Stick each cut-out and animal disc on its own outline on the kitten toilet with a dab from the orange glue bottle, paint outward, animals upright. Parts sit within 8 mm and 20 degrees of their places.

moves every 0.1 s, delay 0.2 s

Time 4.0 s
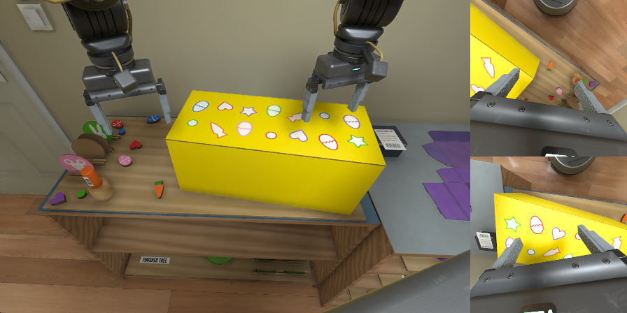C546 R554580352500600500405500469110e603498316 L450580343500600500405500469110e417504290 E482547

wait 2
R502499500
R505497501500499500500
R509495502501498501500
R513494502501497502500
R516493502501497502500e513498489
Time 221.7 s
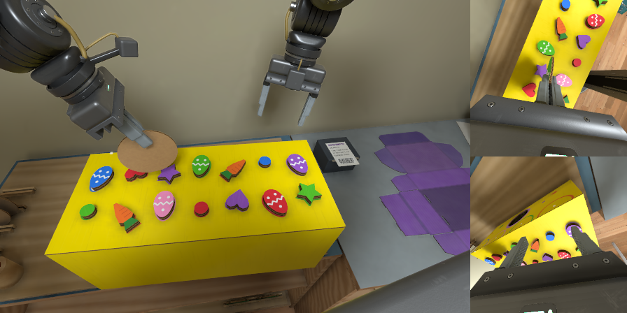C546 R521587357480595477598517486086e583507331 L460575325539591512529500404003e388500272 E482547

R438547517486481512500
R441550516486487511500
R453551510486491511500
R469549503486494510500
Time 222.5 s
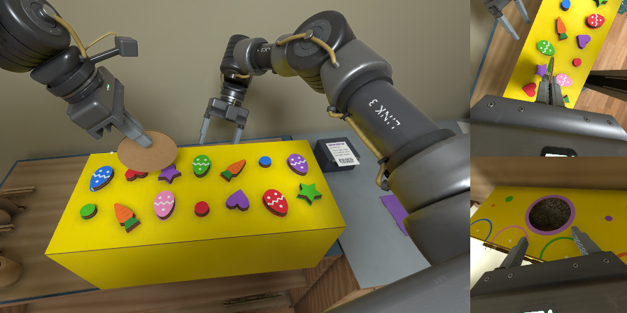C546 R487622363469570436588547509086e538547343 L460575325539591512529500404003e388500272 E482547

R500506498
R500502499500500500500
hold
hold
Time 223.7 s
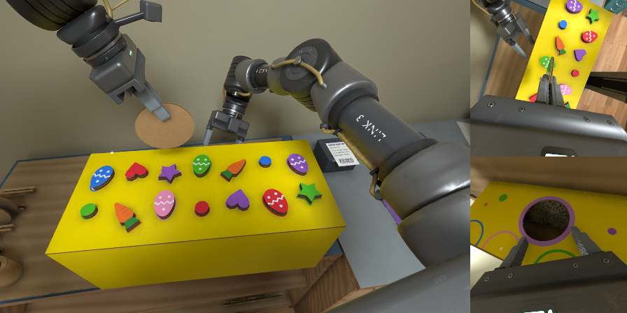C546 R488627362468566432586550508086e537552343 L474564338540591508521500402003e406496280 E482547

L546541546501507500500
L536555536501506500500
L525560525501504500500
L512559512
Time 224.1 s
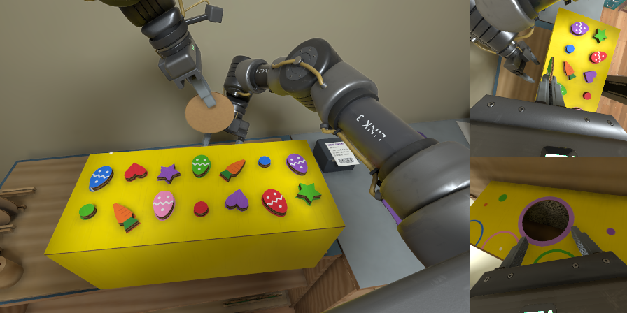C546 R487627361468566432586550508086e537552343 L492578356540592503511499401003e431508294 E482547

L503554504
L499538500
L498523499
L499509499
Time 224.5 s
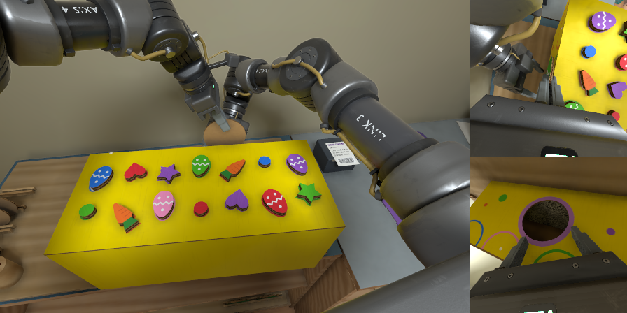C546 R488627362468566432586550508086e537552343 L496599359540591503509499400003e434521300 E482547

L500503499
hold
L500500500
hold
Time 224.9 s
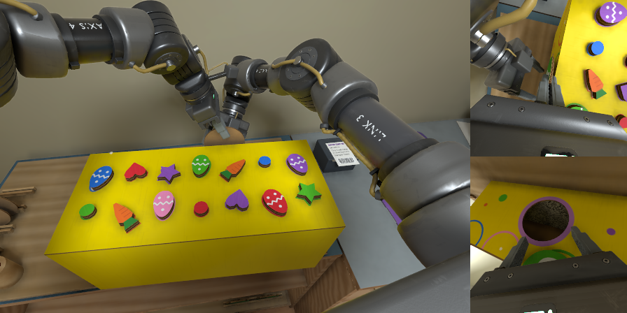C546 R488627362468566432586550508086e537552343 L495601359540591504510500400003e433523301 E482547

L501500500
L504502500
L508503499
L510505497
L509504494
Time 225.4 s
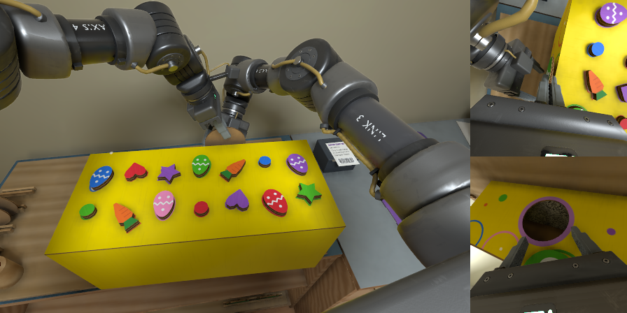C546 R488627362468566432586550508086e537552343 L497602359540592503509500400003e435523301 E482547

L505502491
L502500492
L500499495
L500500497
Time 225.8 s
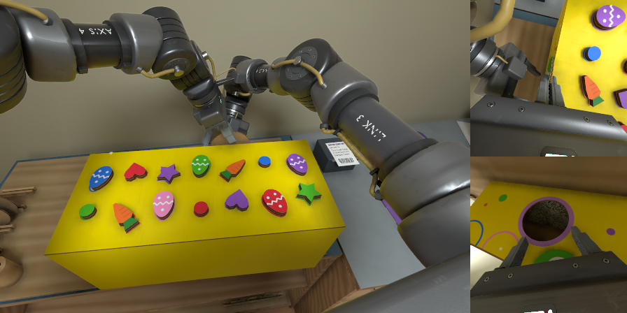C546 R488627362468566432586550508086e537552343 L500603356540592504510500400003e434523301 E482547

hold
hold
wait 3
R500498499 L500500500
R501497498499499500500 L500500503
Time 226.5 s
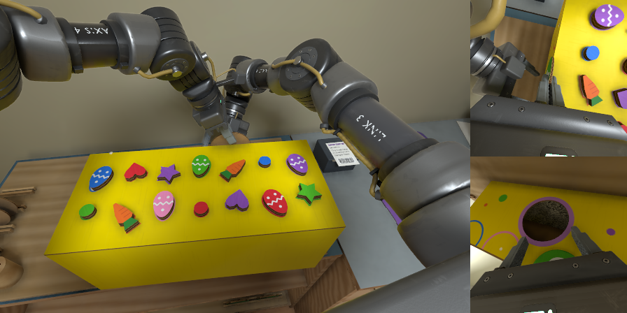C546 R488627361468566432586550508086e537552343 L500603356540591504510500400003e434523300 E482547

R504493495496498500500
R506491492494497499500 L500500503500500500500
R507489491493496499500 L500500501
R506489491494496500500 L500500499
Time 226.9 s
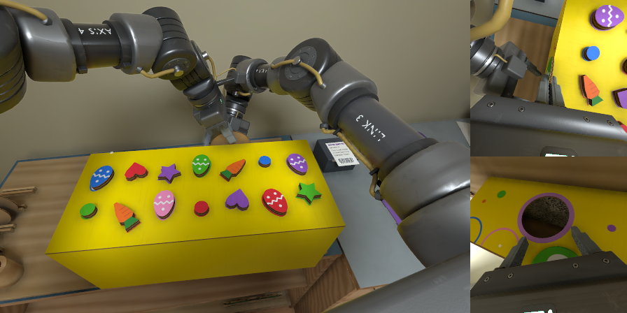C546 R489625360470563429586550508086e537552343 L500603357540591504510500400003e435523301 E482547

R505492493495497500500
R503495495497498500500
R501498497
L500500500
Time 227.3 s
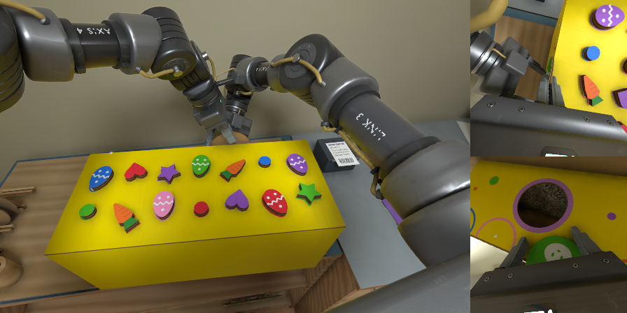C546 R491621357473558423586550508086e536551343 L500603356540591504509500400003e435523301 E482547

hold
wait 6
L500500501
hold
L500500500
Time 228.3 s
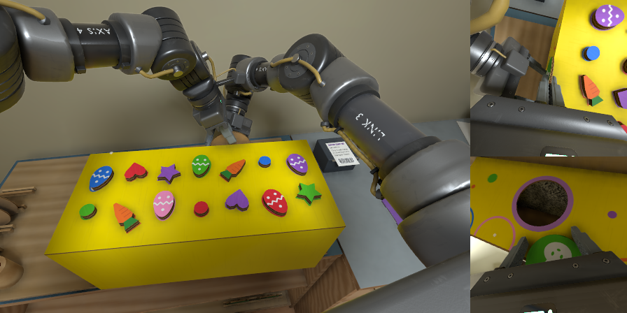C546 R491621357473558423586550508086e536550343 L500603357540591504509500400003e435523301 E482547

L500500498
hold
hold
hold
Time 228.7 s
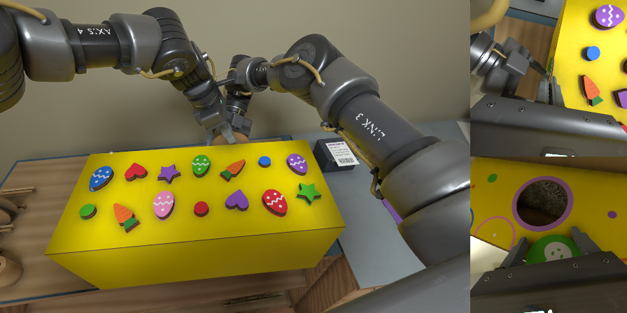C546 R491621357473558423586550508086e536550343 L500603356540591504509500400003e434523301 E482547

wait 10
L499499499
hold
hold
L499499499500500500517
hold
hold
hold
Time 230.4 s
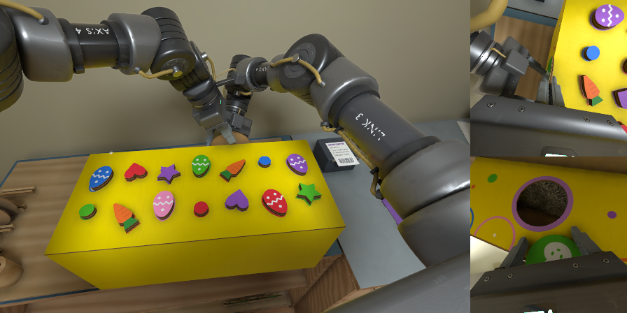C546 R491621357473558423586550508086e536550343 L499603356540591504509500400016e434523301 E482547

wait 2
L500494500
R499501500 L500486500
R496506504503502500500 L498476499500499500500
R493511509506504500500 L493471499500496500500
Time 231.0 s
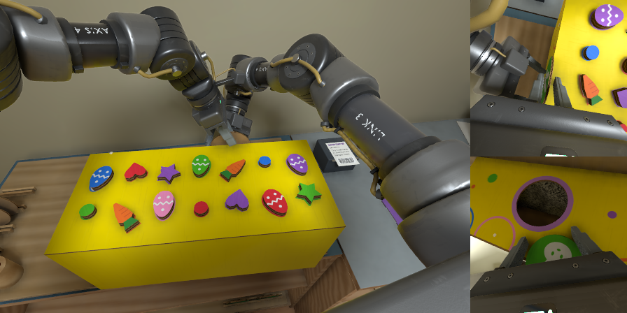C546 R491621357473558423586550508086e536550343 L499601356540591504509500400020e434522300 E482547

R491513512508505501500 L476478498500487500500
R491512513509505501500 L458489497500477500500
R493505511 L441497497500468500500
R495494509504502499500 L432499496500463500500e439494482
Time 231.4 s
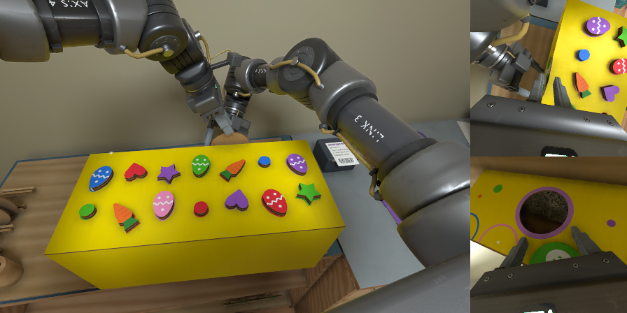C546 R488626360469564430586550508086e536553343 L493592356539591509521500402020e424516297 E482547

R498479512507504495500 L428500495500462500500e443493478
R501467516512508492500 L428500494500461500500
R511461512515513489500 L429499493500461500500
R523459504517517487500 L429499493500461500500
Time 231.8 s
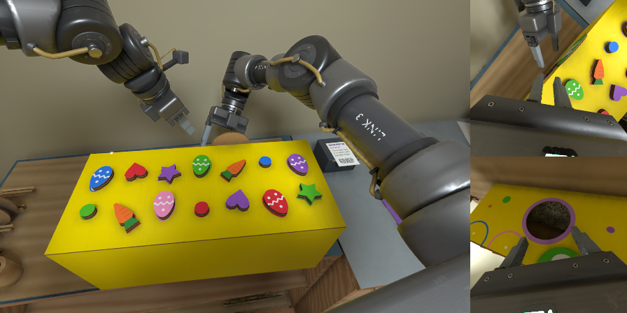C546 R487621365468572438589546508086e538544342 L466592354530591527567500425020e401513288 E482547

R541457494518518485500e574449497 L428500494500461500500
R556456486519517484500 L429500493499461501500
R564456482519515483500 L429500493499461501500e478496481
R566456481518515483500e560452473 L427499492500461501500e482496483
